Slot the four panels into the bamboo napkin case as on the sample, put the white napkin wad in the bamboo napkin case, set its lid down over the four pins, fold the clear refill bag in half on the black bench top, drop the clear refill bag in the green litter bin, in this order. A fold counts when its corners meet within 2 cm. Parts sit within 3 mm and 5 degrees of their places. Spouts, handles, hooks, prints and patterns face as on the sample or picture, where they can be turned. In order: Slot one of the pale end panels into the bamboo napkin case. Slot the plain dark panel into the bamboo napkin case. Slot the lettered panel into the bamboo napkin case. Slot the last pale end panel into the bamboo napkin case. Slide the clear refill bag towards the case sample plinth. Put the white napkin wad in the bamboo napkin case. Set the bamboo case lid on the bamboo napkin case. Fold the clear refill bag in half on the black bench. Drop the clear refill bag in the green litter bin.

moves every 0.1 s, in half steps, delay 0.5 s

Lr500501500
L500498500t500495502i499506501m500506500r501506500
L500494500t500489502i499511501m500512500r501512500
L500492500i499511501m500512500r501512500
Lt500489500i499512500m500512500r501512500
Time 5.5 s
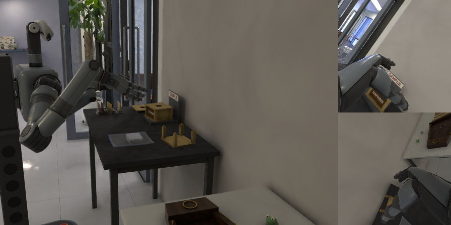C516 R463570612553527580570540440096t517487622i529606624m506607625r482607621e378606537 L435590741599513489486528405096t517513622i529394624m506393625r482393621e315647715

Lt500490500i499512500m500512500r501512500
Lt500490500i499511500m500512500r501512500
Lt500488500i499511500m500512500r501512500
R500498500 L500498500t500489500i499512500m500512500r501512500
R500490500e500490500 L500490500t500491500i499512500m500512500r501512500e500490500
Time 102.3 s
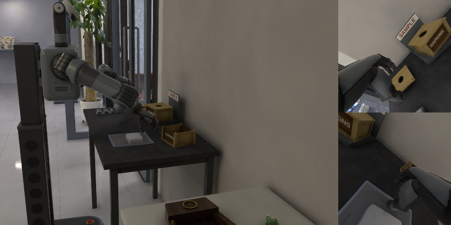C516 R473650691503600501595497531045t517516624i526578625m506578625r485578621e455579594 L428619813519594527407526476066t516495623i527412625m506412624r484412621e322605753

hold
Rt500505500i500495500m500495500r500495500
hold
Rt500505500i499495500m500495500r500495500
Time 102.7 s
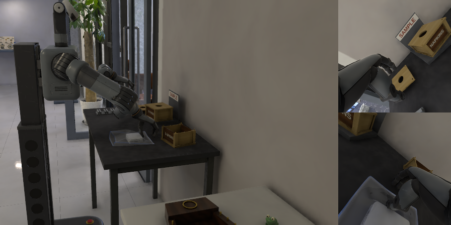C516 R473656691503600501595497531045t517516624i526578625m506578625r485578621e453582596 L428619813519594527407526476066t516495623i527412625m506412624r484412621e322605753

Rt500504500i499495500m500495500r500495500
Rt500504500i499495500m500495500r500494500
Rt500504500i499494500m500495500r500495500
Rt500505500i499494500m500495500r500494500
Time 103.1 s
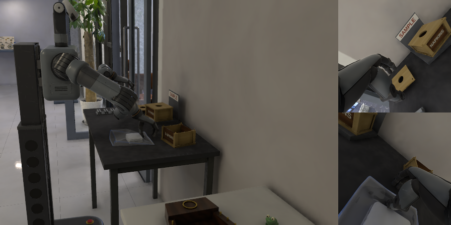C516 R473656691503600501595497531041t517518624i526575625m506576625r485576621e453582596 L428619813519594527407526476066t516495623i527412625m506412624r484412621e322605753

Rt500505500i499494500m500495500r500494500
Rt500505500i499494500m500495500r501494500
Rt500505500i499494500m500495500r501494500
Rt500505500i499494500m500495500r501494500
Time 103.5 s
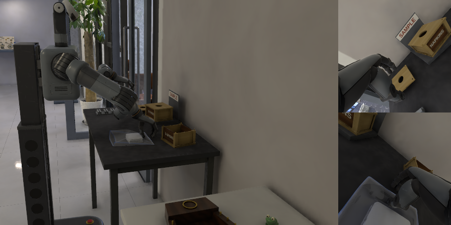C516 R473656691503600501595497531028t517523624i525568625m506569625r486568621e453582596 L428619813519594527407526476066t516495623i527412625m506412624r484412621e322605753

Rt500505500i499494500m500495500r501494500
Rt500505500i499493500m500495500r501494500
Rt500506500i499493500m500495500r501494500
Rt500506500i499493499m500494500r501494499
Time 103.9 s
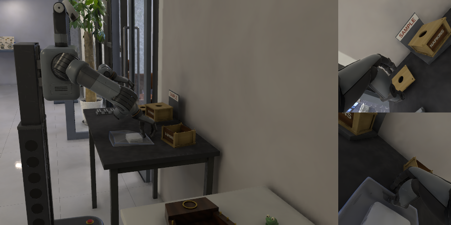C516 R473656691503600501595497531016t517529624i525561625m506563625r486561621e453582596 L428619813519594527407526476066t516495623i527412625m506412624r484412621e322605753

Rt500506500i499494499m500494500r501494499
Rt500506500m500494500
Rt500507499m500494499r500497500
Rt500508499
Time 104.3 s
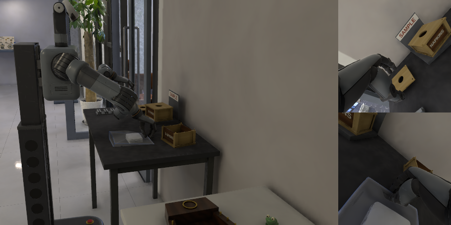C516 R473656691503600501595497531003t517535624i524553625m506557625r487554622e453582596 L428619813519594527407526476066t516495623i527412625m506412624r484412621e322605753

Rt501508498i500496499m500498499
Rt501513495i499492497m500497498
Rt502518493i499488495m500495497
R500492500t502519493i499487495m500494497
